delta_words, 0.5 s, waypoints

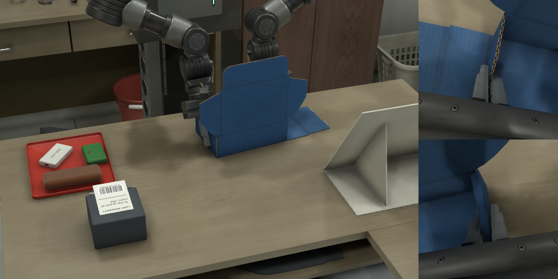R -1 1019 1536, 19 86 -47, -92 0 -38, 10. L 185 1022 1635, 18 88 -44, -92 0 -38, 3. Base. Camera 1045, 0 55 83, 100 0 0

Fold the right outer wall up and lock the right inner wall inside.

R left 1 down 17 tipnear 1 cw 1 tipright 1 open 10 L down 2 near 1 tipaway 0 open 15 B500500500
